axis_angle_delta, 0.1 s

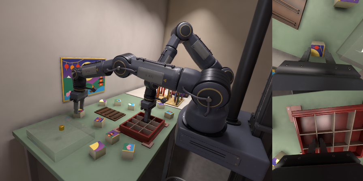R 356 64 30, 0 0 -100, -6 100 0, 14. L 704 287 43, 4 2 -100, -43 90 0, 46. Base. Camera 27 704 404, 53 -80 -27, -81 -58 10

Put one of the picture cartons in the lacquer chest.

right position: 0.0 0.0 0.3
left position: 0.0 0.0 0.5; rotation: -0.66 0.72 0.21 0.1; gripper: 4.3
